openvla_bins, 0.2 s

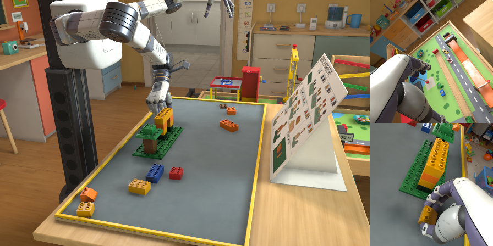R -65 -15 1250, 24 92 30, -39 37 -84, 25, tips 15 26 124, 25 66 125, 6 66 125, -10 40 62, -21 40 56. L 157 -506 1586, 1 91 40, -97 -9 24, 96, tips 15 12 123, 21 -106 124, 4 -106 125, -13 -107 122, -28 -104 102. Camera 517, -1 -91 -40

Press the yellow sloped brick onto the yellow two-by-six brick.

128 127 128 128 128 128 28 128 128 128 128 128 128 128 128 128 128 128 127 128 128 128 128 128 128 128 128 128 255 128 128 128 128 128 128 128 128 128 128 128 128 128 128 128
